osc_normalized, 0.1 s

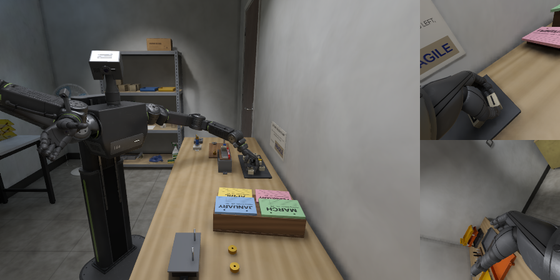R 437 -428 408, 99 -15 2, -13 -92 -38, 81, tips 13 -10 103, 18 89 104, 3 90 105, -11 90 102, -24 88 86. L 607 406 36, 10 -30 -95, -94 -33 0, 26, tips 13 -20 104, 20 -58 105, 5 -58 105, -8 -34 53, -18 -33 48. Base. Camera 1015 -708 566, -49 82 -29, 86 52 0

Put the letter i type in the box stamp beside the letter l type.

[0.000, 0.000, 0.000, 0.000, 0.000, 0.000, -1.00, 0.000, 0.000, 0.000, 0.000, 0.000, 0.000, 0.000, 0.000, 0.000, 0.000, 0.000, 0.000, 0.000, 0.000, 0.000, 0.000, 0.000, 0.064, 0.000, 0.000, 0.000, 0.73, -0.006, 0.010, -0.001, 0.000, 0.000, 0.000, 0.000, 0.000, 0.000, 0.000, 0.000, 0.000, 0.000, 0.000, 0.000, 0.000, 0.000, 0.000]
